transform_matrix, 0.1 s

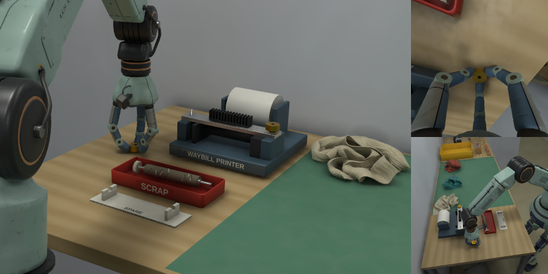R 561 -15 19, -2 0 -100, 51 86 -1, 24, tips 0 -20 148, 18 10 148, -16 10 148. Base. Camera -737 -372 519, 93 15 -34, 17 -98 4
matrix: -0.861 0.509 -0.018 0.561 0.509 0.861 -0.004 -0.015 0.014 -0.013 -1.000 0.019; gripper: 0.024; thumb: 0.000 -0.020 0.148; index: 0.018 0.010 0.148; middle: -0.016 0.010 0.148
base: 0.000 0.000 0.000

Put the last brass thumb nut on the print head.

matrix: -0.916 0.400 -0.018 0.561 0.400 0.916 -0.007 -0.016 0.014 -0.013 -1.000 0.030; gripper: 0.007; thumb: 0.000 -0.013 0.144; index: 0.008 0.005 0.142; middle: -0.007 0.004 0.142
